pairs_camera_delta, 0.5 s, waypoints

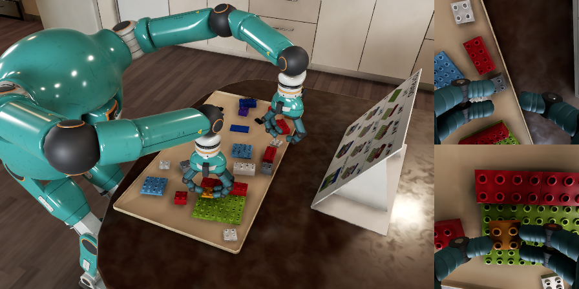R -22 130 942, 0 79 61, 99 9 -11, 25, tips 0 -23 130, 12 20 131, -12 20 131. L 185 -18 1004, 0 79 61, 70 44 -56, 23, tips 0 21 129, 12 -20 131, -12 -20 130. Base. Camera 722, 0 -79 -62

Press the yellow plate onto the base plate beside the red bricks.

R: position x=+31 y=+5 z=+5 rotation rx=-0.1 ry=+3.7 rz=+2.6 grip=-15 thumb thumb_x=+0 thumb_y=+3 thumb_z=-1 index index_x=+0 index_y=-2 index_z=-1 middle middle_x=+0 middle_y=-2 middle_z=-1 | L: grip=+1 thumb thumb_x=+0 thumb_y=+0 thumb_z=+0 index index_x=+0 index_y=+0 index_z=+0 middle middle_x=+0 middle_y=+0 middle_z=+0 | base forward=+0 left=+0 turn_left=+0.0
